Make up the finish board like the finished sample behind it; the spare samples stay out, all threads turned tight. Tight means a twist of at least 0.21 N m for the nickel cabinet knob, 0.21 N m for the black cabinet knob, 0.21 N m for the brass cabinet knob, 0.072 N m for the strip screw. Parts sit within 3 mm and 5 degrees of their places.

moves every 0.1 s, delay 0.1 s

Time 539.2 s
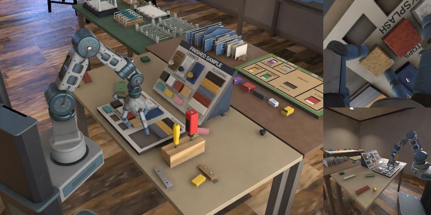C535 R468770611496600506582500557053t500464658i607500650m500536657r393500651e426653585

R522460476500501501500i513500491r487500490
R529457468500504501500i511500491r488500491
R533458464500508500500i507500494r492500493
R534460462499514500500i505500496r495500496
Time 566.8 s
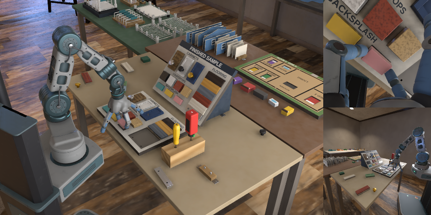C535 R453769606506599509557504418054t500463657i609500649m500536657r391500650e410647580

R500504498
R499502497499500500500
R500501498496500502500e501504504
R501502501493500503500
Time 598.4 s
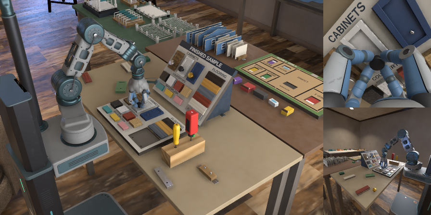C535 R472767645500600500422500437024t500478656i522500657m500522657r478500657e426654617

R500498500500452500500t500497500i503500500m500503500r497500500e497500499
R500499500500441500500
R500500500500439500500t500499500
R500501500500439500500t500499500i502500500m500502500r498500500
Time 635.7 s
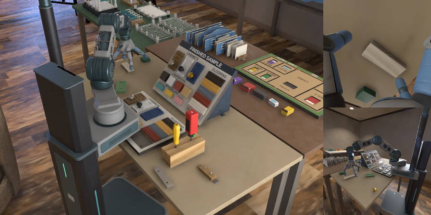C535 R447766756502600500460501592126t500427658i624500639m500573657r376500638e436676689

hold
hold
hold
R501500500
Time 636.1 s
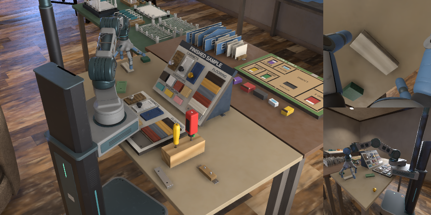C535 R445768761503600501454500589126t500427658i624500639m500573657r376500638e436681692

hold
R501500500
hold
R501500501
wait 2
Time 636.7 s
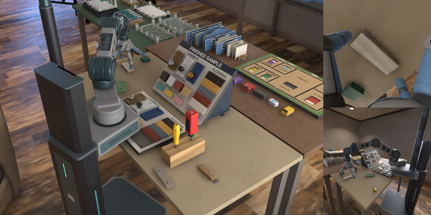C535 R446769761502600502454500589126t500427658i624500639m500573657r376500638e437681692

hold
R501506499
R501512498500499500500
R500514499
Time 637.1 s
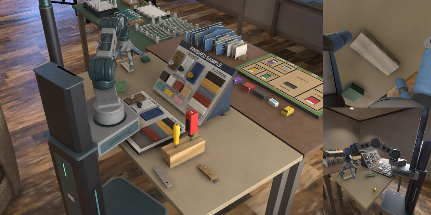C535 R446770761502600502454500589126t500427658i624500639m500573657r376500638e437681692

R500512500
R500510500
R500507500
hold
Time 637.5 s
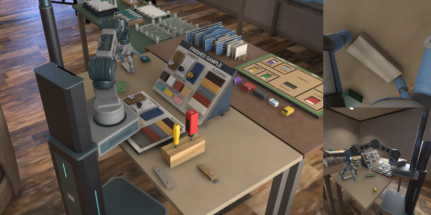C535 R446775761502600502453500588126t500427658i624500639m500573657r376500638e437684693

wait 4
R500500499
hold
hold
hold
Rt500511500m500489500
Rt500503500m500495500
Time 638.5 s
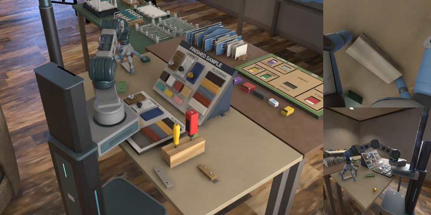C535 R446776761502600502453500588126t500427658i624500639m500573657r376500638e437684693

Rt500503500
Rt500501500m500498500
Rt500505500i498500502m500494500r502500502
Ri496500504r504500504
R500497500i495500505m500494500r506500505
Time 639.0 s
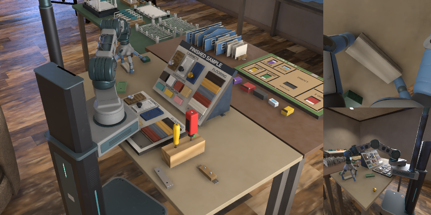C535 R446776761502600502453500588115t500433658i623500639m500567657r377500639e437684693

R499492500t500504500i495500504m500493500
R503484494500501500500i496500503r504500503
R510476483500503500500i497500502r505500504e498477484
R518474471500507500500i495500504r506500504e501469478
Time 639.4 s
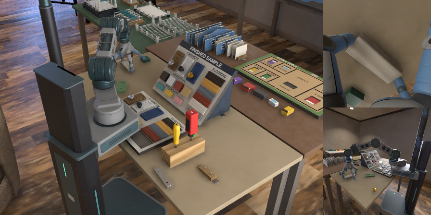C535 R447771759503600502454500589114t500433658i617500644m500567657r383500644e437681692

R522478462500510500500i494500504r506500504
R526484457499512500500
R528487455499513500500i498500501r503500502
R525488458499512500500i498500501
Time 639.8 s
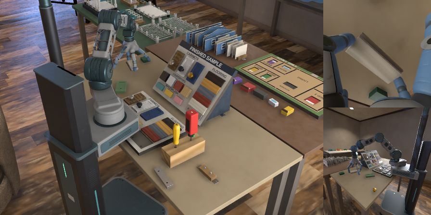C535 R457763743503600502468499595114t500433658i611500648m500567657r389500648e438667681

R522490463499509500500
R516494474499506500500
R508497488
R502499497
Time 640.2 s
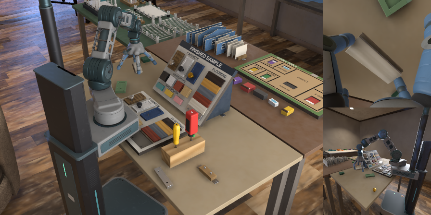C535 R465759729503600502479499598114t500433658i610500649m500567657r391500649e441658670

hold
R500500500
B497500500
B489500499
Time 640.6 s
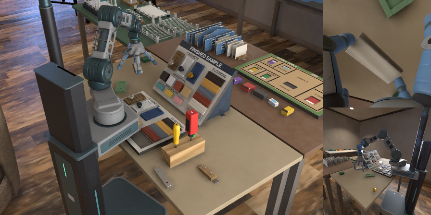C535 R465759729503600501479500598114t500433658i610500649m500567657r391500649e441658670

B477500499
B465500499
B455500498
B447500498
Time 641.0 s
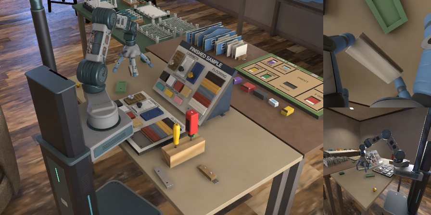C535 R457759720503600501480500598114t500433658i610500649m500567657r391500649e435658663

B441500497
B438500497
B438500497
B440500497
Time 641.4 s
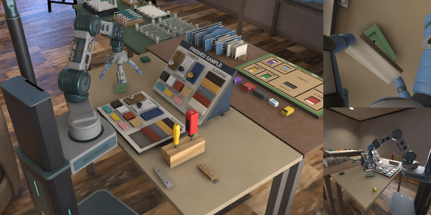C535 R440759700503600501480500598114t500433658i610500649m500567657r391500649e418658644

B445500497
B451500498
B460500498
B471500498
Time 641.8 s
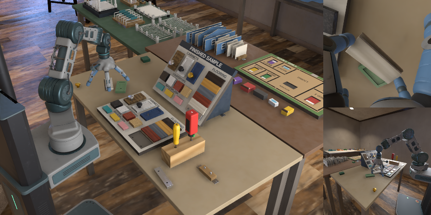C535 R425759682503600501481500598114t500433658i610500649m500567657r391500649e402658626

B483500499
hold
hold
R509501486500499500500 B500500500
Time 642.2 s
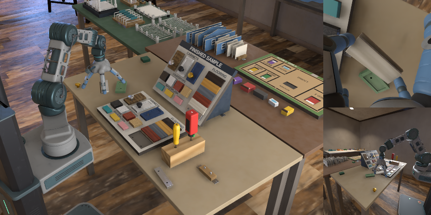C535 R422759678503600501481500598114t500433658i610500649m500567657r391500649e396658619

R517501470500498500500
R524500459500496500500
R528501455500495500500
R529502453500495500500
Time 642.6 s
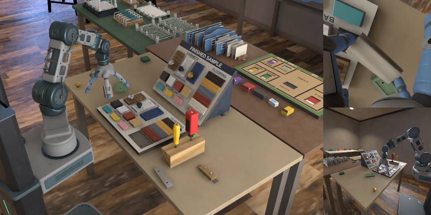C535 R430760665503600501477499597114t500433658i610500649m500567657r391500649e399654613

R528501452500495500500
R528502452499494500500
R528502453499493500500
R528501453499493500500
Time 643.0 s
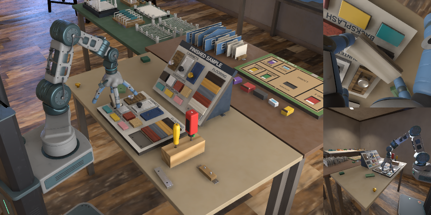C535 R442761644503600502469499595114t500433658i610500649m500567657r391500649e403649603

R528501452499493500500
R528502452499493500500e510497484
R528502453499493500500
R528502453499493500500
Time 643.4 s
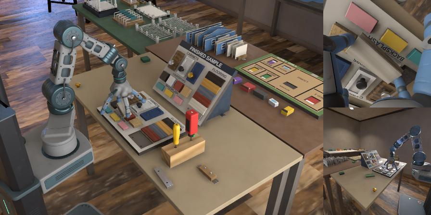C535 R454761624502600502459499591114t500433658i610500649m500567657r391500649e408647595

R529502453500493500500
R529502452500494500500
R528501453499494500500
R528502453499494500500
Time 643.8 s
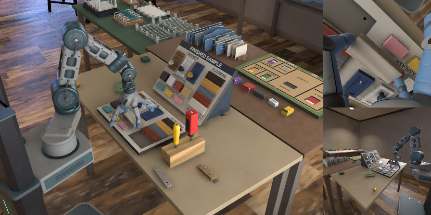C535 R466762604502600502450499586114t500433658i610500649m500567657r391500649e415646588

R527503454500495500500
R523507460500497500500
R518509469499498499500
R510506483499499499500
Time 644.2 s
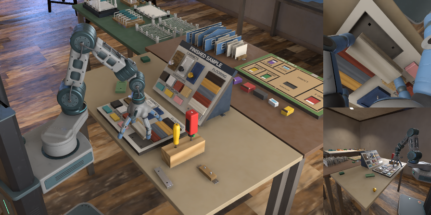C535 R477765586501600502444499583114t500433657i610500649m500567657r391500649e426647582

R504502494
hold
hold
hold
hold
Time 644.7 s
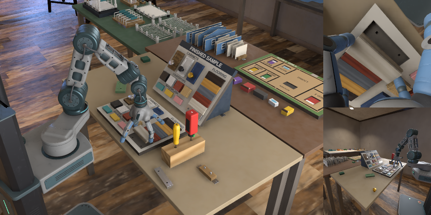C535 R479766583502600502444500583114t500433657i610500649m500567657r391500649e429647581

R499506500498500499500
R498512500497500497500
R498512500
R498509500499500499500
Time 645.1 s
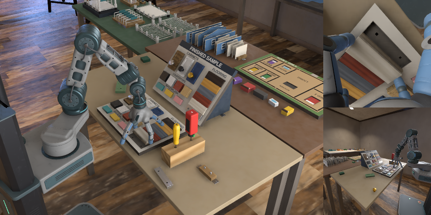C535 R478769583504600499444503582114t500433657i610500649m500567657r391500649e430648582

R499504501
R499502503
R500501501502500501500
R501502500503500502500
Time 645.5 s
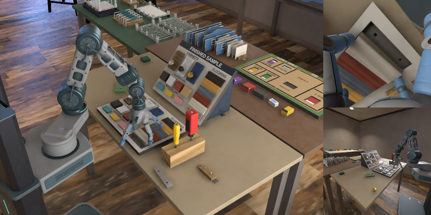C535 R478771583505600499444504582114t500433657i610500649m500566657r391500649e431648582

R502502500503500502500
R502501500
hold
hold
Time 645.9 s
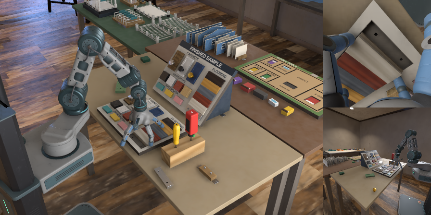C535 R479772583503600502444500583114t500433657i610500649m500566657r391500649e433649581

hold
Rt500502500m500497500
Rt500499500m500499500
Rt500498500m500502500
Rt500496500m500504500
hold
Rt500499500i504500497r496500497
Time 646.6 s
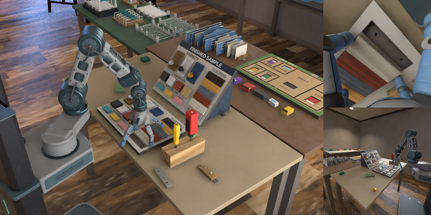C535 R479771583503600502444500583120t500430657i610500649m500568657r391500649e433649581

Ri509500494r491500493
Ri510500493r489500492
Ri509500493r491500493
Ri506500495r493500495
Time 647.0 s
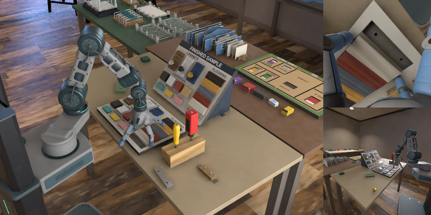C535 R479771583503600502444500583122t500429657i618500643m500570657r382500643e433649581

R500495500i504500496r496500496
R500486500i503500497
R500479491
R500475475
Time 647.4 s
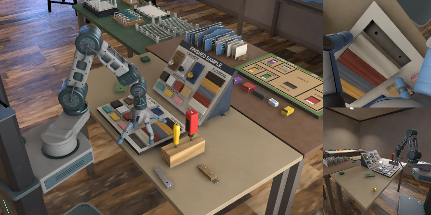C535 R479768583503600502443500582122t500429657i623500639m500570657r376500638e431648581

R500479458
R500489447
R499497442500502501500
R498500440499505501500
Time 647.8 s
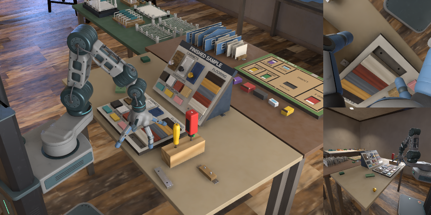C535 R479761565503600502444500583122t500429657i624500638m500570657r376500638e426645576

R499501440499507500500
R501501441499508500500e516504478
R509501442500506500500e521506474
R517502446e527508470
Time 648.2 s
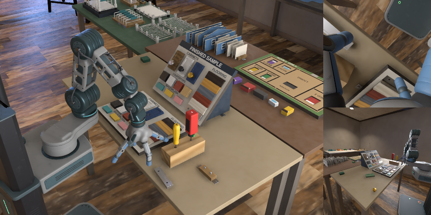C535 R479761539503600502452500588122t500429657i624500638m500570657r376500638e432645567

R531505456e532511470
R545510473499500500500
R547515487
R538518496
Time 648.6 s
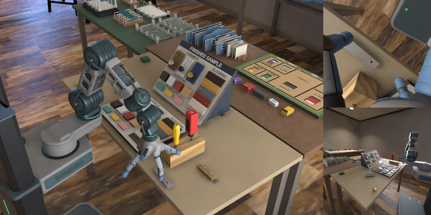C535 R494764523502600502453499588122t500429657i624500638m500570657r376500638e446650554

R523514499
R510507501
hold
hold
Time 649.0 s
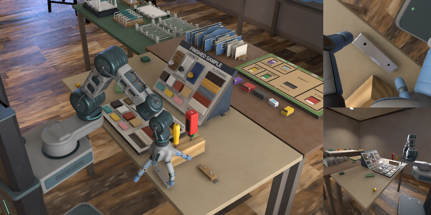C535 R502769522502600502453500588122t500429657i624500638m500570657r376500638e455655550

hold
hold
R500506500t500498500m500503500
R500512500
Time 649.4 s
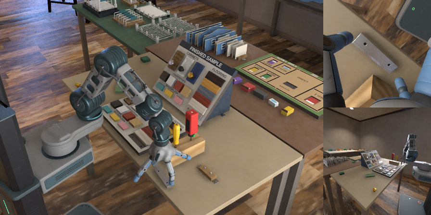C535 R502769522503600501453500588122t500429657i624500638m500570657r376500638e455655550

R500514500t500498500
R500512500
R500509500
R501506500
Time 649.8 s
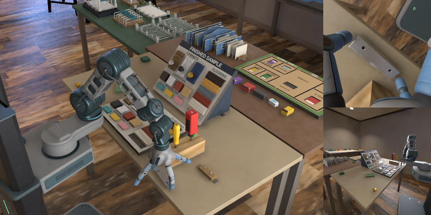C535 R502775522503600502453500588126t500428657i624500638m500573657r376500638e458657548

R500503500
hold
hold
R500500500
Rt500506500m500493500
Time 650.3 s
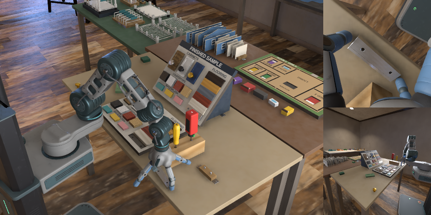C535 R502776522503600502453500588126t500427657i624500638m500573657r376500638e459658548

Rt500502500m500497500
Rt500505501i497500503m500492501r502500502
Rt500505500i501500500m500495500r500500499
Rm500495500
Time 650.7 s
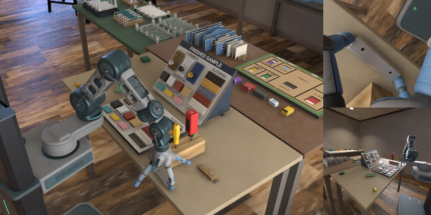C535 R502776522503600502453500588117t500431658i623500639m500567658r377500639e459658548

Rt500499500i501500499m500499500
Rt500502500i498500502m500493500r501500501
Ri495500505m500492500r505500504
Rt500504500i493500506r507500506
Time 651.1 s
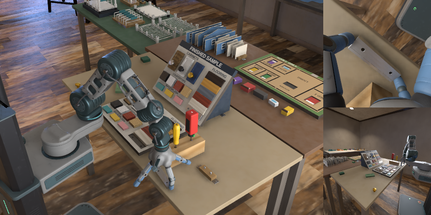C535 R502776522503600502453500588115t500432658i623500639m500566657r377500639e459658548

Rt500505500i494500505m500493500r507500506
R500499500i495500504r507500505
R500494500i495500504r506500505
R499486500i495500504r504500503
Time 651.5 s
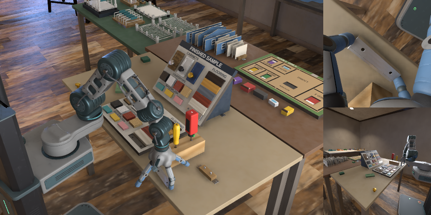C535 R502775522503600502453500588114t500433657i616500645m500566657r385500646e459658548

R490473499r504500503
R480464499i499500501r501500500
R467466506i502500499r499500499
R461475517500498501500r500500499
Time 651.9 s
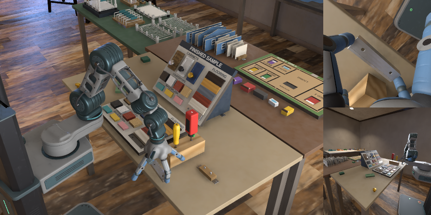C535 R496764522503600501453500588114t500433657i613500648m500566657r389500648e451653551

R465487533500493501500r504500502
R473495545500489501500
R479500552500492501500
R483502554
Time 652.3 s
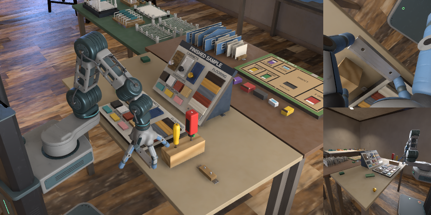C535 R483759537503600501444501583114t500433657i614500646m500566657r391500649e436646563

R485503554
R487503555
R488505555
R488507553
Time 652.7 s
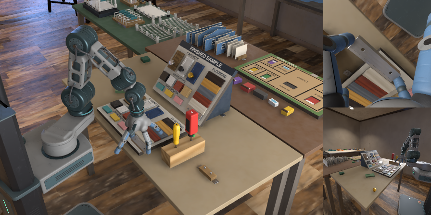C535 R476760561502600501444501583114t500433657i614500646m500566657r392500650e426645574

R489511545
R492513535e496506512
R496509520
hold
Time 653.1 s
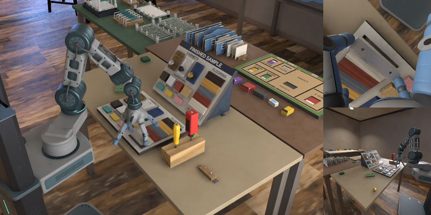C535 R472765578502600501444500583114t500433657i614500646m500566657r392500650e422646580

hold
R501500499
R500501500
R500506500500500498500
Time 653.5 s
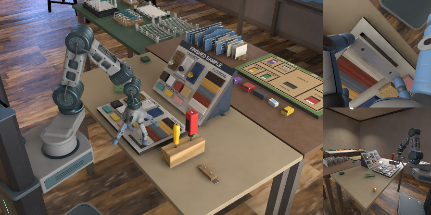C535 R472765579502600501444500583114t500433657i614500646m500566657r392500650e422647580

R500510500500500496500
R499510500500500496500
R499507500500500497500
R500505499500500498500
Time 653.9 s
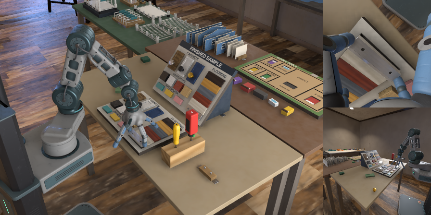C535 R472769579507600502444502583114t500433657i614500646m500566657r392500650e423647580

R500504500
R499503501
R498501501
R498501501500500503500
